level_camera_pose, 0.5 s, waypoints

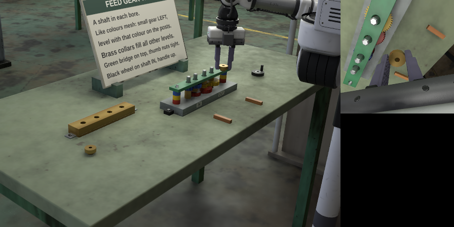R 187 464 1411, 0 100 -1, 100 0 6, 29. Base. Camera 1411, 2 41 91, 100 -4 0
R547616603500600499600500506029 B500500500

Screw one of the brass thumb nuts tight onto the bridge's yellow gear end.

R549614631500600499578501563000
